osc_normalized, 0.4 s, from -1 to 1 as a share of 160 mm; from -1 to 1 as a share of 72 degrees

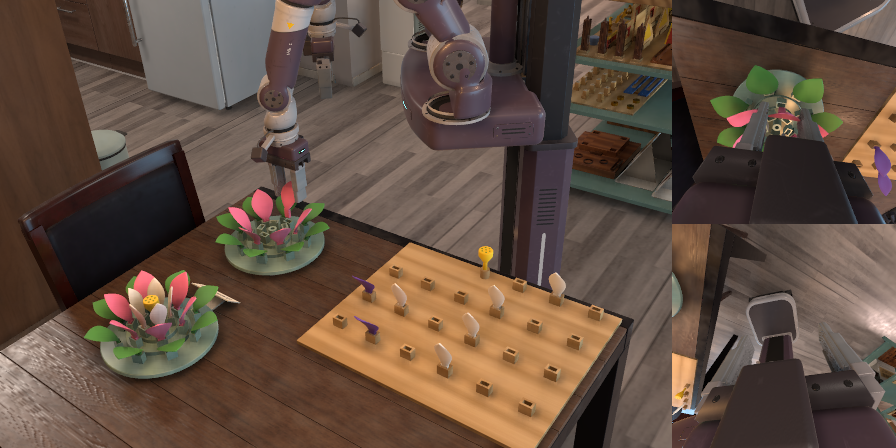R 323 -137 211, 0 0 -100, 0 -100 0, 94. L 401 175 106, -2 0 -100, -80 60 2, 44. Base. Camera 239 1498 872, 5 -84 -54, -100 -1 -7

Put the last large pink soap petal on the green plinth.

[0.000, 0.000, 0.000, 0.000, 0.000, 0.000, -1.00, -0.001, 0.001, -0.034, 0.000, 0.000, 0.000, 0.29, 0.000, 0.000, 0.000]
